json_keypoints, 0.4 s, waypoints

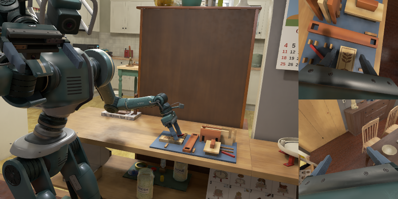R 325 -408 1271, 80 -34 -50, -40 -91 -2, 110. L 421 422 850, 50 1 -87, 1 -100 0, 72. Base. Camera 686 -831 1324, -32 92 -22, 94 34 5
{"right": {"points": [229.5, -366.7, 1331.0, 351.5, -348.3, 1272.6, 298.9, -467.2, 1270.1]}, "left": {"points": [360.4, 420.9, 954.3, 421.0, 375.8, 850.3, 420.3, 467.8, 850.7]}, "base": [0.0, 0.0, 0.000]}

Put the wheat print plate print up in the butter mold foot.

{"right": {"points": [229.4, -366.7, 1331.0, 351.4, -348.4, 1272.7, 298.8, -467.2, 1270.2]}, "left": {"points": [361.0, 420.9, 934.5, 421.6, 375.6, 830.6, 420.9, 467.6, 830.8]}, "base": [0.0, -0.1, 0.000]}
